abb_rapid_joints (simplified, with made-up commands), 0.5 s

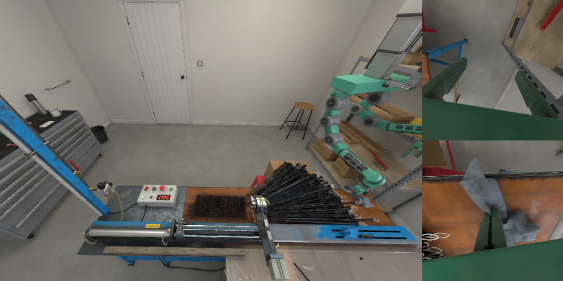R joints 3 11 22 56 147 105 146, 528 -264 718, 3 1 -100, 4 100 1, 2. L joints 0 -27 85 58 114 155 102, 439 239 974, 0 0 -100, 20 98 0, 104. Torso joints 303. Base. Camera 804 -1528 1782, -74 20 -64, 25 97 1
T_ROB_R: MoveAbsJ [3.2,10.6,21.8,55.7,147.4,104.9,145.9], v10, fine, tool0;
T_ROB_R: g_MoveTo 2.2;
T_ROB_L: MoveAbsJ [0.5,-26.9,84.7,57.9,113.5,155.4,101.6], v10, fine, tool0;
T_ROB_L: g_MoveTo 104.0;
Set_torso [302.7];
Set_base [0.0,0.0,0.0];

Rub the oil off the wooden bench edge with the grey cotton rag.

T_ROB_R: MoveAbsJ [2.2,25.0,13.7,45.2,154.1,88.2,153.7], v200, fine, tool0;
T_ROB_R: g_MoveTo 0.0;
T_ROB_L: MoveAbsJ [0.4,-26.9,84.7,57.9,113.5,155.4,101.6], v10, fine, tool0;
